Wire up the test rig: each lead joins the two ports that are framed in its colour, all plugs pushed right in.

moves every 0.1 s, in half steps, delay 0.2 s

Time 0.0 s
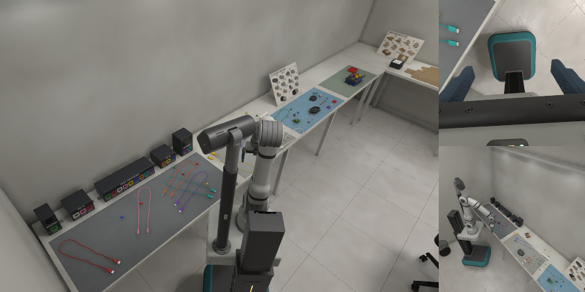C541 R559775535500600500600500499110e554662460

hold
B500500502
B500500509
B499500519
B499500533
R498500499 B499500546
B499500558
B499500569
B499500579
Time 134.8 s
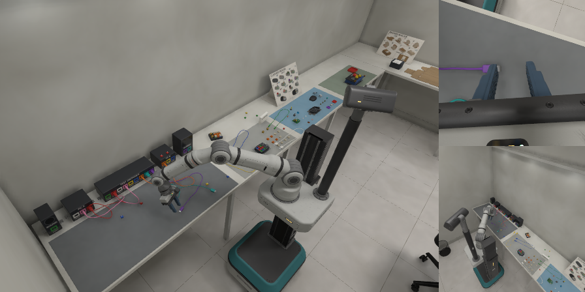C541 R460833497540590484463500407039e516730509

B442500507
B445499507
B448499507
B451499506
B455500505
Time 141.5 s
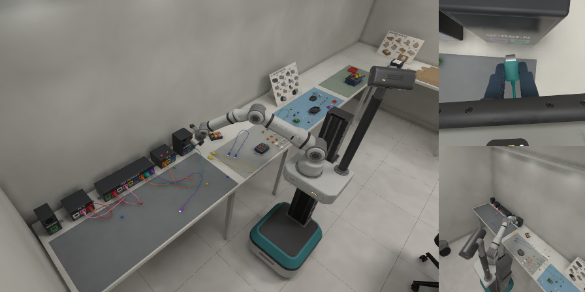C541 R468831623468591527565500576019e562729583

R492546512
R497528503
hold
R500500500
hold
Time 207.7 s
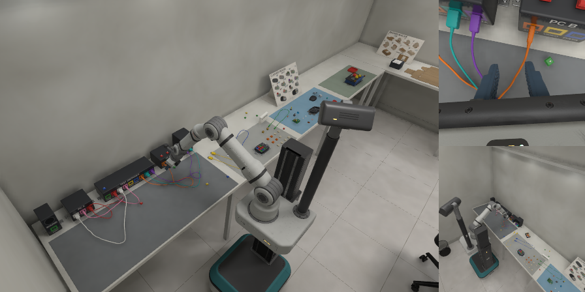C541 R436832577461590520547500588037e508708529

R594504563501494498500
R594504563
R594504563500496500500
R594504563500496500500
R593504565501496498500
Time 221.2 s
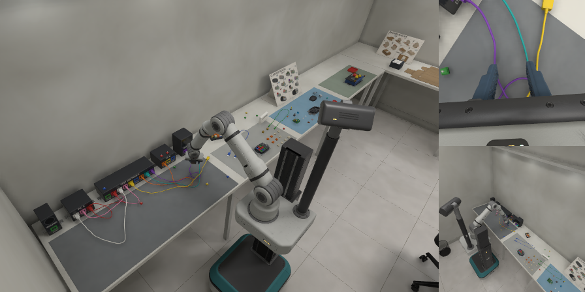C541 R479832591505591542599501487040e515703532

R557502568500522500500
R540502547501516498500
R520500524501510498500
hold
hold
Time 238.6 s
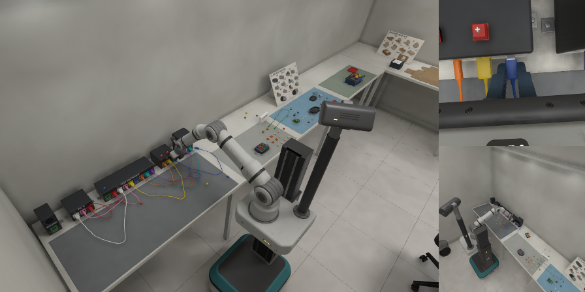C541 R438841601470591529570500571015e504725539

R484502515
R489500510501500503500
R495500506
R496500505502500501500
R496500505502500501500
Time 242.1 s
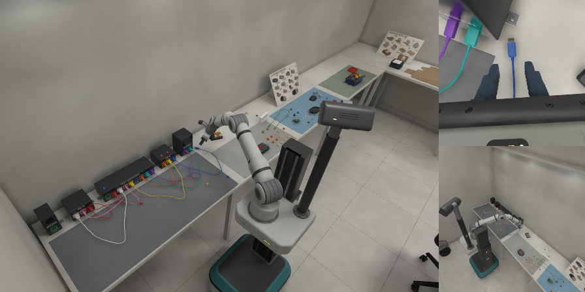C541 R482833639460590514533500594036e536727561

R477534507500500500493
R465554510
R462562511
R470560508
R482550505
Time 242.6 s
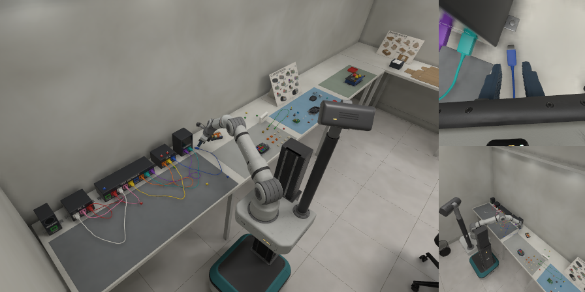C541 R477841641460591514533500594029e534734562

R494530504
R499516502
hold
R500502500
R500502500501500498471
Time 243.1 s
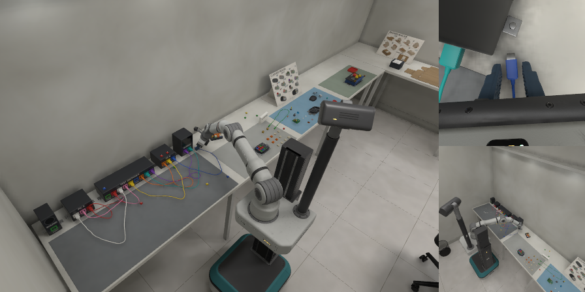C541 R474850642460590514533500594029e531745564

hold
hold
hold
hold
hold
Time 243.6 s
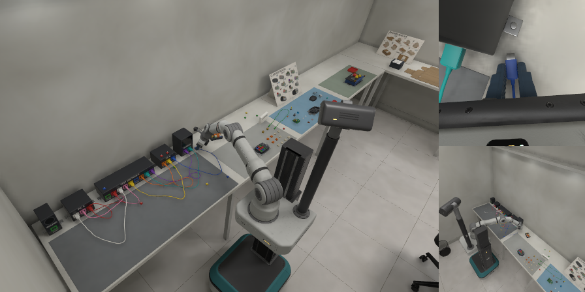C541 R474850642460591514533500594015e531745564

hold
hold
R500478500500502500500
R501450498
R499420497500502500500
R501406494500504500500
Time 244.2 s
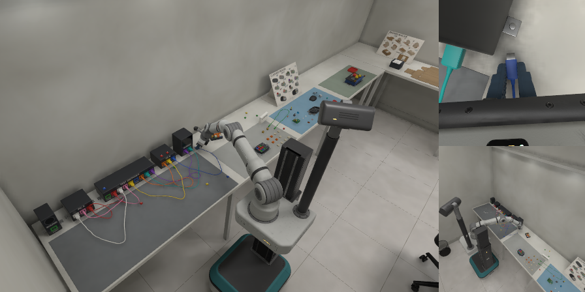C541 R474845642460591515534500594015e531741563

R499394493500506500500
R500386491500506500500
R500382491498506499500
R500384491498506499500
R497386488500506500500
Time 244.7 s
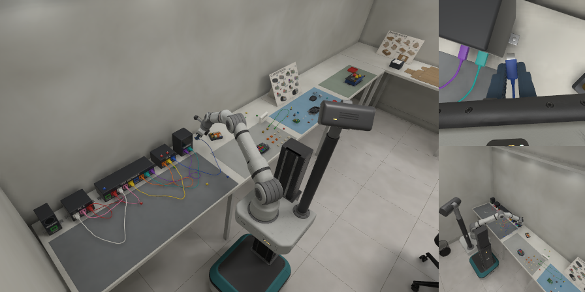C541 R474818640461591516538500592015e533721557

R490386480500508500500
R479392468500510500500
R466400458500510500500
R453414445498510499500
R442428434498512499500
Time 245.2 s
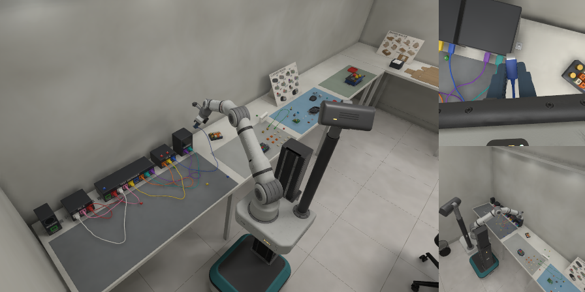C541 R471792635462591519545500590015e534707549

R433446425500512500500
R426460422500512500500
R422474420500512500500
R421486417498510499500
R420494417499510502500
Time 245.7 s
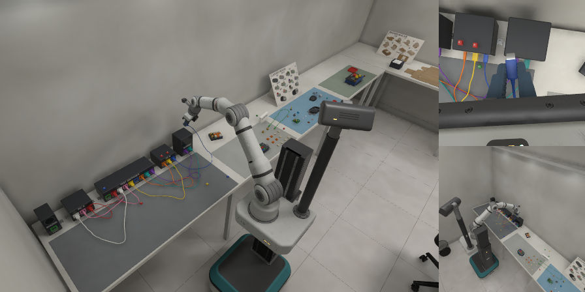C541 R453777614465591523555500584015e528693532

R420500417499510502500
R420508417500510500500
R421514417500510500500
R423524418500510500500
R425532419499508502500
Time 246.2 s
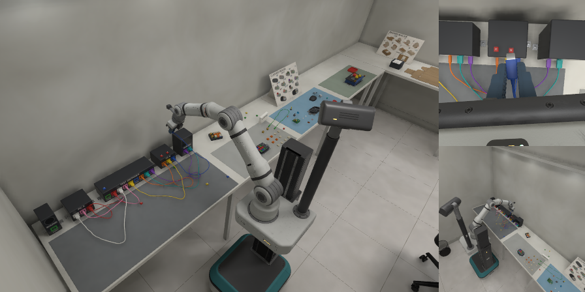C541 R433777593467591526562500578015e518692521

R427542420499506502500
R430550422498506499500
R433556425500506500500
R437566431500506500500
R442574436
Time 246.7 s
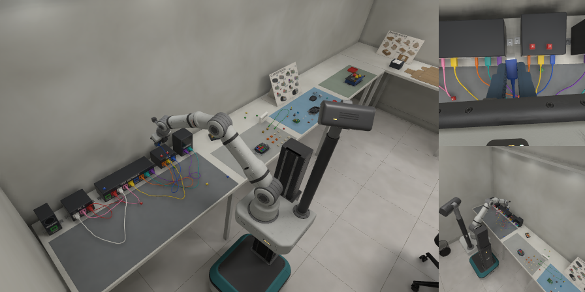C541 R414789572469591528567500574015e506698514

R445580437499502502500
R449584439499502502500
R450586442
R453586445500502500500
R455586449
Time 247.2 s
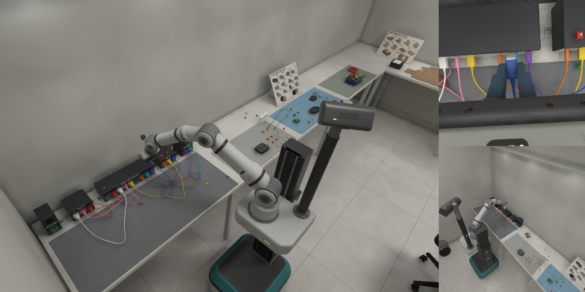C541 R400809556470591529569501572015e493711509

R462582458
R467578467
R474574479
R479570488499502502500
R486560498
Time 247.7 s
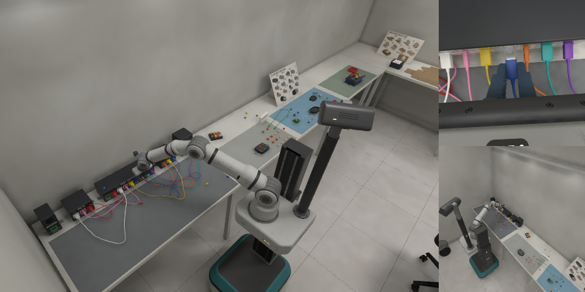C541 R391829547470591529570500571015e484725505

R492548503500500500500
R498526504
R499508502
hold
hold
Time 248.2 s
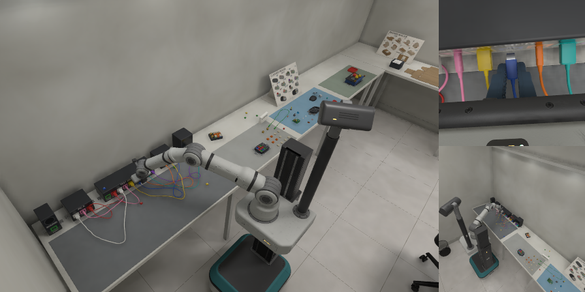C541 R388841546470591529570501571015e480737506

R502502501
R501502503
R497500505
R495500506
R495500506
R495498506
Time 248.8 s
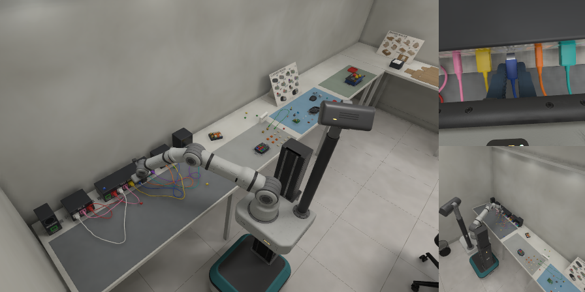C541 R388841547470591529571501571015e480737506

R492498507502500501500
R492500507
R493500506
hold
hold
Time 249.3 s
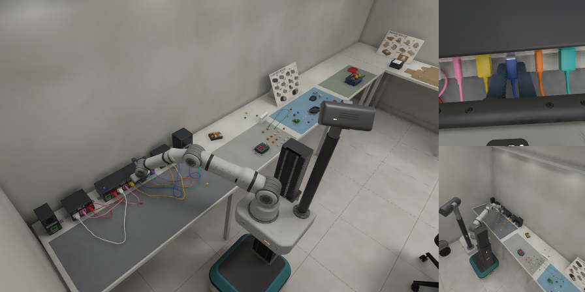C541 R387841548470591529571500571015e479739506

hold
R491502509
R487502514503500503500
R484502517
R480504519505500504500
R484504517
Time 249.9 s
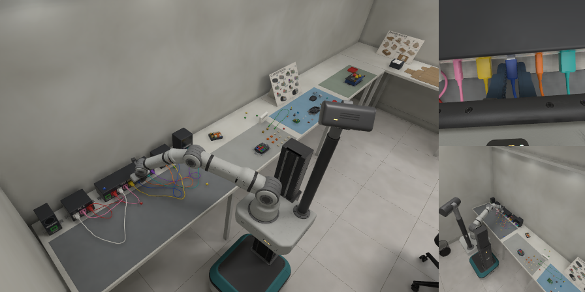C541 R386841549470591530570500571015e479741507

hold
R491502509501500503500
R496500505499500502500
R498500504
hold
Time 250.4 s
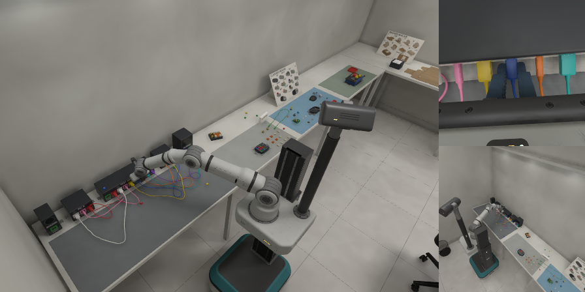C541 R386841549470591529571500571015e479741507

hold
R499500502
R500500500500500500510
R500500500500500500509
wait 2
R503496499
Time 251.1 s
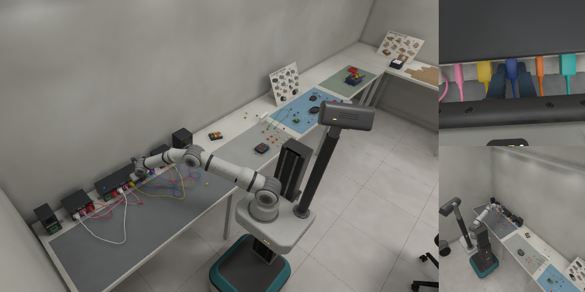C541 R386841549470591529571501571020e479741507

R504476495
R509450495500500500503
R521426507
R533414524500500500507
R543414544
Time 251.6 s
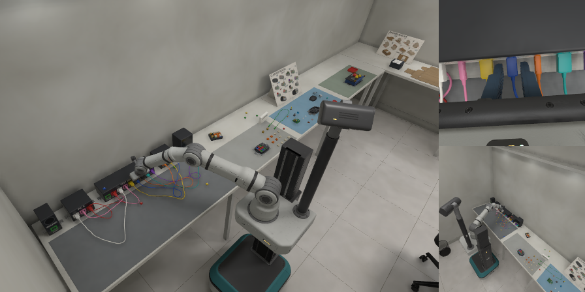C541 R387835549470591529571500571024e481732506

R550422558501500498503
R556436574
R559450582
R564470589
R566488590
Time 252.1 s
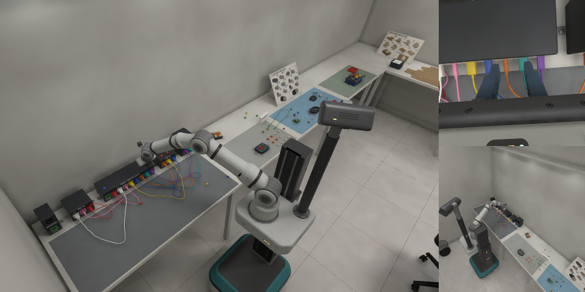C541 R398816560470591530571500571034e490718511

R566508590
R561518583500500500503
R549520567
R534516546
R518508524
